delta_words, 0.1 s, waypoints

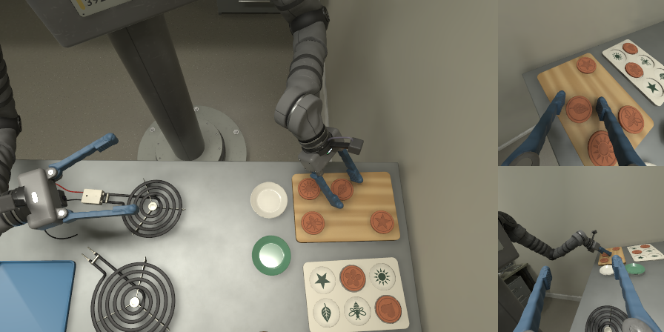R -236 598 194, 93 7 36, 35 13 -93, 124. L 227 792 218, 53 73 -44, -65 0 -76, 65. Camera 826, 0 94 33, 100 0 0

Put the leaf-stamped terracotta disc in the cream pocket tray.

R right 0 L down 1 tipaway 0 close 10
